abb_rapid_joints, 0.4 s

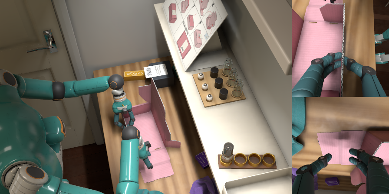R joints 57 39 -53 103 47 -94 -22, 477 -137 60, 24 -6 -97, 9 100 -4, 43, tips 0 -30 146, 12 30 147, -12 29 146. L joints 41 23 -20 87 60 -94 28, 461 78 41, -6 -49 -87, -99 13 0, 0, tips 0 11 144, 12 -3 145, -12 -2 144. Torso joints 480. Base. Camera 208 -948 1595, 21 58 -79, 91 -40 -6
T_ROB_R: MoveAbsJ [56.9,39.4,-53.3,102.5,47.5,-93.8,-21.7], vmax, fine, tool0;
T_ROB_R: g_MoveTo 42.9;
T_ROB_R: Set_thumb [0.0,-30.4,145.7];
T_ROB_R: Set_index [11.5,30.0,147.2];
T_ROB_R: Set_middle [-11.5,29.2,146.4];
T_ROB_L: MoveAbsJ [40.8,22.7,-20.0,87.1,60.3,-94.5,28.2], vmax, fine, tool0;
T_ROB_L: g_MoveTo 0.0;
T_ROB_L: Set_thumb [0.0,11.2,143.6];
T_ROB_L: Set_index [11.5,-2.7,145.0];
T_ROB_L: Set_middle [-11.5,-2.4,143.8];
Set_torso [480.2];
Set_base [0.0,0.0,0.0];

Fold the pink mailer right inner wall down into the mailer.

T_ROB_R: MoveAbsJ [55.7,50.3,-66.0,125.2,28.5,-95.7,-30.3], vmax, fine, tool0;
T_ROB_R: g_MoveTo 43.3;
T_ROB_R: Set_thumb [0.0,-30.6,145.8];
T_ROB_R: Set_index [11.5,29.0,146.2];
T_ROB_R: Set_middle [-11.5,28.9,146.5];
T_ROB_L: MoveAbsJ [40.5,22.5,-20.4,86.9,59.6,-94.2,28.4], vmax, fine, tool0;
T_ROB_L: Set_thumb [0.0,-10.1,132.3];
T_ROB_L: Set_index [11.5,14.1,136.4];
T_ROB_L: Set_middle [-11.5,11.4,137.3];
Set_torso [479.3];
Set_base [0.0,-0.1,0.0];
